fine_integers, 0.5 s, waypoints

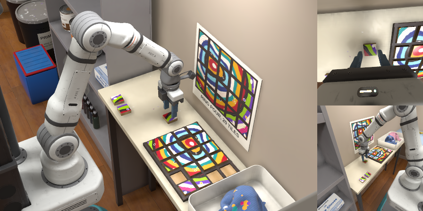R 510 18 847, 0 0 -100, 0 -100 0, 47. Camera -172 -1079 2057, 37 64 -68, 87 -50 0
50990,1780,84742,31405,60,38,4669

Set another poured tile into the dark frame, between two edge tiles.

50993,1780,83142,31434,63,65,5488
